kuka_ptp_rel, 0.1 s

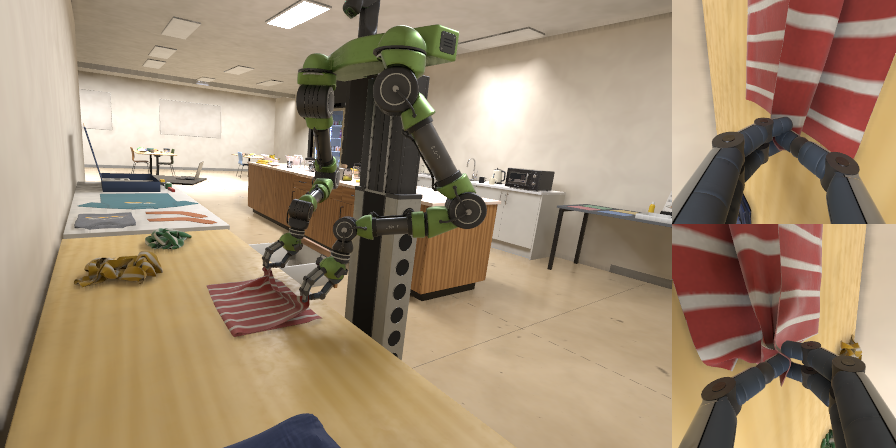R joints -43 -44 124 -7 -72 45, 273 -158 867, 76 -1 -65, 65 -1 76, 0, tips 0 -2 141, 12 6 144, -12 5 144. L joints -42 -43 123 -7 -73 43, 282 151 868, 76 0 -65, -65 1 -76, 0, tips 0 0 143, 12 -1 145, -12 -5 147. Torso joints 719. Base. Camera 784 1033 1309, -54 -81 -21, -84 54 7

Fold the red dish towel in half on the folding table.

R: PTP_REL {A1 -1.70, A2 -0.14, A3 -0.44, A4 0.05, A5 0.17, A6 1.73}
L: PTP_REL {A1 -1.03, A2 -0.27, A3 -0.57, A4 0.12, A5 0.72, A6 1.09}
